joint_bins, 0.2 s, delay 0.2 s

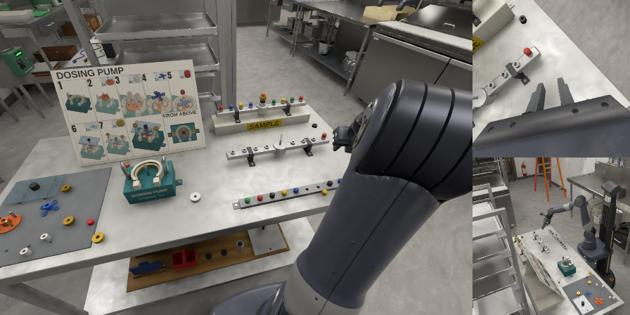R joints 45 22 88 17 43 149, 459 -337 82, 47 -20 -86, -39 -92 -1, 28. Torso joints 372. Base. Camera 21 134 543, 71 -17 -69, -23 -97 0

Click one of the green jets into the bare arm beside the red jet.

138 119 145 133 120 122 64 128 128 128 128
